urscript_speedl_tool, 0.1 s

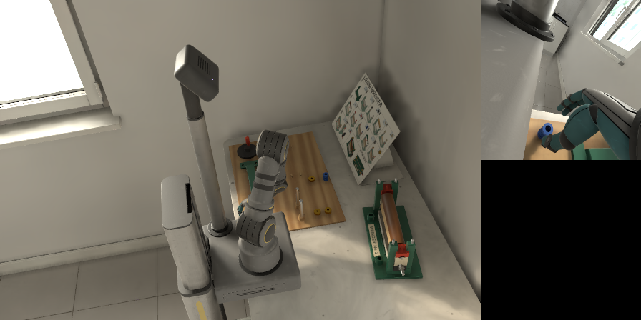R -135 1466 1264, -8 98 -19, -92 0 39, 49, tips 13 8 105, 17 70 106, 3 70 105. Base. Camera 2283, -8 67 73, 99 12 0

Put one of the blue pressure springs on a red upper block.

speedl(in_tool([0.000, 0.000, 0.000, 0.00, 0.00, 0.00]), a=5)
rq_move(101)
set_thumb([0.000, 0.000, 0.000])
set_index([0.000, 0.000, 0.000])
set_middle([0.000, 0.000, 0.000])
set_base([0.000, 0.000, 0.00])
